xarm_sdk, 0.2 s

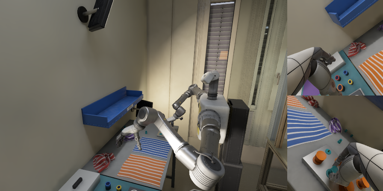R 402 -286 46, 5 1 -100, 96 27 5, 7, tips 16 35 134, 17 68 135, 7 49 68, -11 47 60. L 489 464 316, 0 0 -100, -100 0 0, 104, tips 9 10 133, 25 -112 135, 7 -113 135, -11 -113 131. Base. Camera 159 1179 831, 31 -91 -28, -95 -32 -1
right.set_servo_cartesian([402.2, -285.6, 46.0, 176.9, 0.1, 105.4])
right.set_gripper_position(56)
right.move_thumb(16.0, 35.3, 134.3)
right.move_index(17.3, 68.1, 135.2)
right.move_middle(7.2, 48.5, 67.7)
right.move_ring(-10.8, 46.7, 60.5)
left.set_servo_cartesian([489.0, 464.2, 315.6, 179.9, 0.0, -90.0])
left.set_gripper_position(850)
left.move_thumb(8.8, 9.9, 133.1)
left.move_index(24.9, -112.5, 134.8)
left.move_middle(6.5, -112.5, 135.3)
left.move_ring(-11.4, -113.2, 131.3)
base.move(0.0, 0.0, 0.0)

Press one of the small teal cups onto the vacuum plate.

right.set_servo_cartesian([402.2, -285.3, 45.7, 176.9, 0.1, 105.4])
right.set_gripper_position(0)
right.move_thumb(16.0, 35.0, 133.5)
right.move_index(17.3, 66.9, 135.2)
right.move_middle(7.1, 48.3, 68.0)
right.move_ring(-10.8, 46.8, 60.5)
left.set_servo_cartesian([488.6, 464.5, 315.3, 179.9, 0.0, -90.0])
base.move(0.1, 0.1, 0.0)
